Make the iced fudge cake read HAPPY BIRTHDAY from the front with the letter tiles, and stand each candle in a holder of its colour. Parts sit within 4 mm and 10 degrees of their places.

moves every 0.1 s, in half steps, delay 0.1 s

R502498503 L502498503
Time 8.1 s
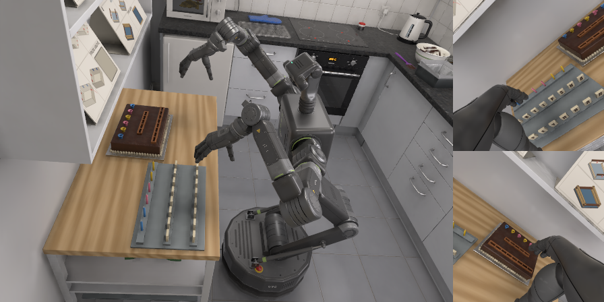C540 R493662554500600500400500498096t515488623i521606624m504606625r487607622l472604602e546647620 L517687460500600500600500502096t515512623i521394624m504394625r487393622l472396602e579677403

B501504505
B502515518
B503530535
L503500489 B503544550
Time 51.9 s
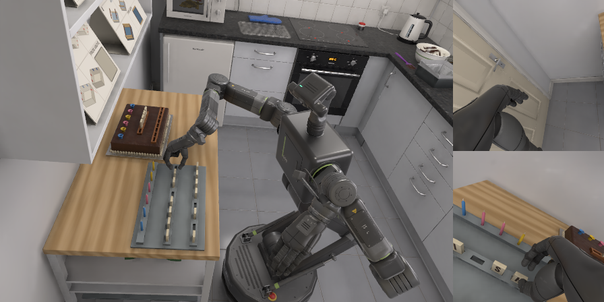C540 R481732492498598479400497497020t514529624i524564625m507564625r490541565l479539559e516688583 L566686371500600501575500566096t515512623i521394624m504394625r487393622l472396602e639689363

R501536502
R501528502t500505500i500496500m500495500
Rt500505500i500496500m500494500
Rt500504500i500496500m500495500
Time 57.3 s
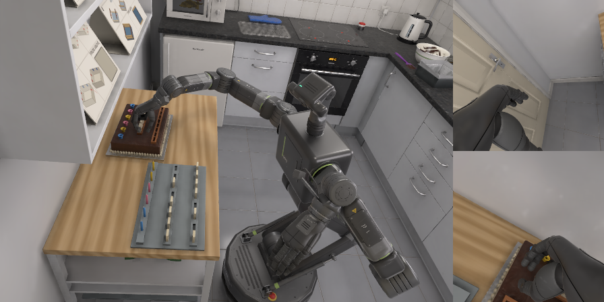C540 R445718524497598479400496496020t515529625i524564625m507564625r490540565l478539559e522686593 L566686372500600501575500566096t515512623i521394624m504394625r487393622l472396602e639689363

R550510391
R549510394
R551508393e472484437
R551508393
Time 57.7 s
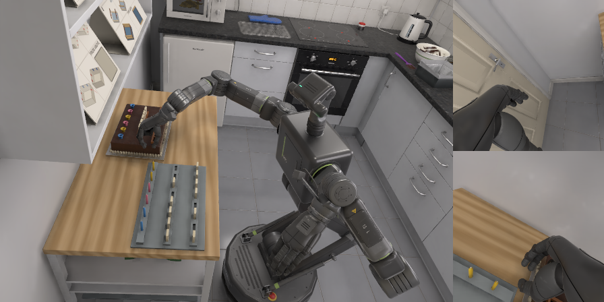C540 R455721502498598479400497496020t515529625i524564625m507564625r490540566l479539559e516684582 L566686371500600501575500566096t515512623i521394624m504394625r487393622l472396602e639689363

R551506393
R551512393
R549510394
R549510394
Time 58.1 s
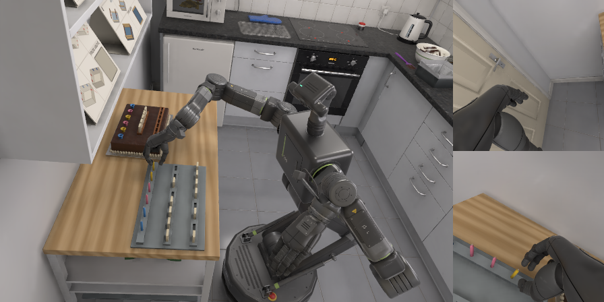C540 R464722482498598479400497496020t515529625i524564625m507564625r490540566l479539559e512683570 L566687371500600501575500566096t515512623i521394624m504394625r487393622l472396602e639689363

R550514396500502500500
R552518394
R550524398
R547530402
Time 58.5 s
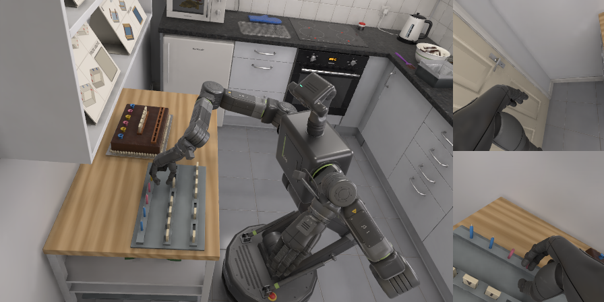C540 R475726458498598479400497496020t515529625i524564625m507564625r490540566l479539559e510683546 L566686371500600501575500566096t515512623i521394624m504394625r487393622l472396602e639689363

R539530419
R528524443
R515510472
hold
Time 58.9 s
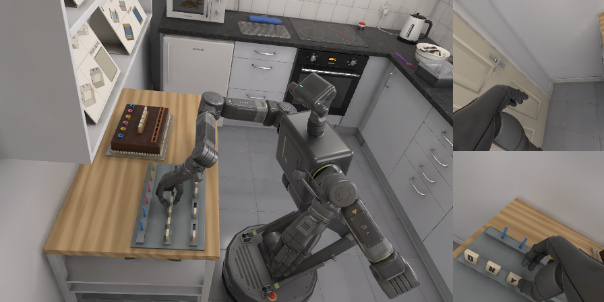C540 R482732443498598480400497497020t515529625i524564625m507564625r490540566l479539559e511685533 L566687371500600501575500566096t515512623i521394624m504394625r487393622l472396602e639689363

hold
hold
R501498502
R501506502
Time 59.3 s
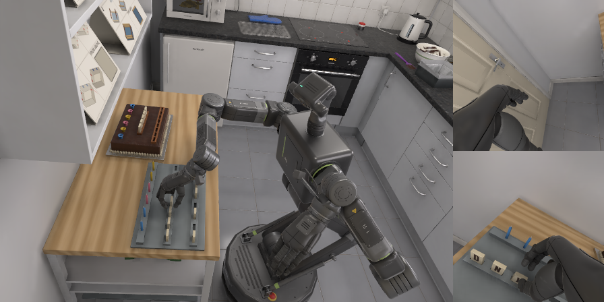C540 R482732442497598479400497497020t515529625i524564625m507564625r490540566l479539559e511685533 L566686372500600501575500566096t515512623i521394624m504394625r487393622l472396602e639689363

R501522502
R502534503t500507500i500495500m500495500
R500536504
R500526504t500507500i500494500m500495500
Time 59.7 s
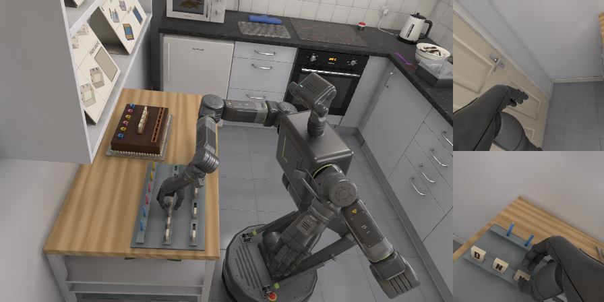C540 R482737442498598479400497496014t515533625i524562626m507562625r490540566l479539559e511688533 L566686371500600501575500566096t515512623i521394624m504394625r487393622l472396602e639689363

Rt500506500i500494500m500495500
Rt500506500i500494500m500495500
Rt500501500i500499500m500497500
R501498502t501508497i499497498m499498498
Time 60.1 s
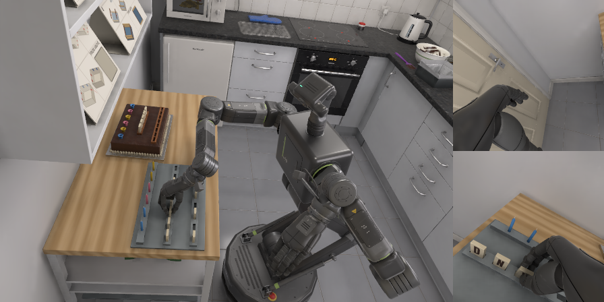C540 R482740442497598479400497496005t515537626i524557626m507557626r490540566l479539559e511689533 L566686371500600501575500566096t515512623i521394624m504394625r487393622l472396602e639689363

Rt502514494i499495497m499496497r500500497l500500497
R501486502t502517493i498492497m499494496
R501464502t502515494r500500497l501500497
R500440514r500500497l501501498
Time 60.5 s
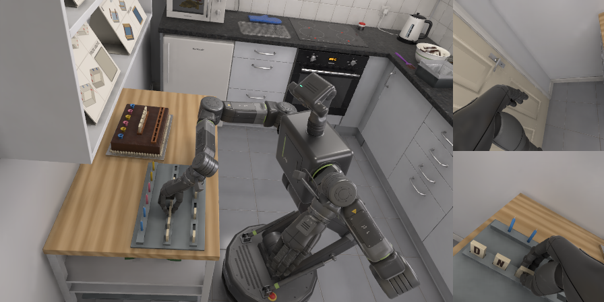C540 R482740442498598479400497496003t515539624i524557625m506557625r490540564l479539557e511689533 L566687371500600501575500566096t515512623i521394624m504394625r487393622l472396602e639689363

R495430534t502514495l501501498
R490436563r500500497l500500498
R484458592l500500498
R480480611r500501497l500500498
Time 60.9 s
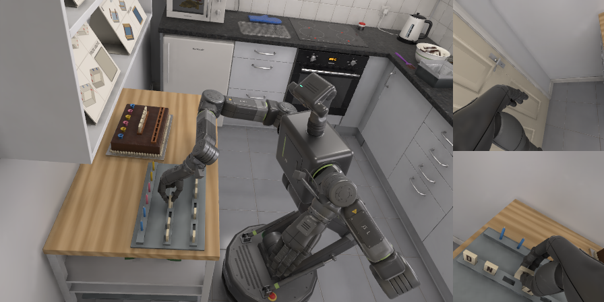C540 R481726450497598479400496496003t515539624i523557626m506557625r490540560l479540554e510682544 L567686371500600501575500566096t515512623i521394624m504394625r487393622l472396602e639689363

R479488617499502498500
R479486617m500494498r500501498l500501498
R480486616
R480486616
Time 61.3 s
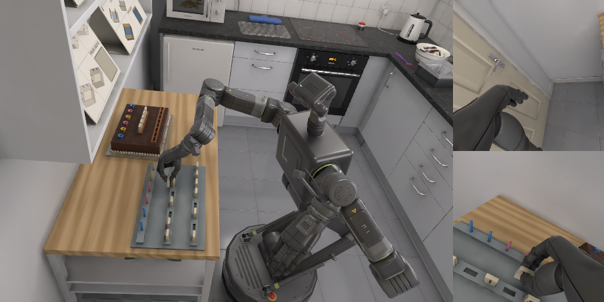C540 R476724473498598478400497497003t515539624i523557626m506557625r490541557l478541552e512682567 L566686372500600501575500566096t515512623i521394624m504394625r487393622l472396602e639689363

R480488616t501514495r500501499l500501499
R479488617
R479488617
R479488614r499501499
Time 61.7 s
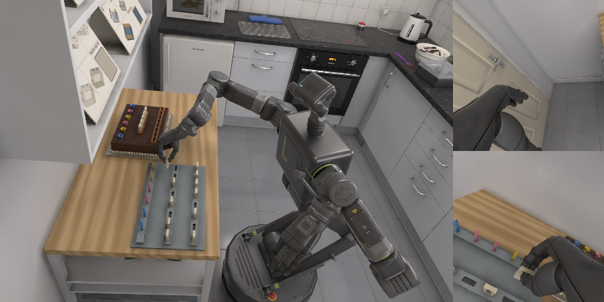C540 R472722496498598478400497497003t514539624i523557626m506557625r490542556l478542551e518684587 L566686371500600501575500566096t515512623i521394624m504394625r487393622l472396602e639689363

R479486617
R479486617500502500500
R478488615e556504571
R478488615
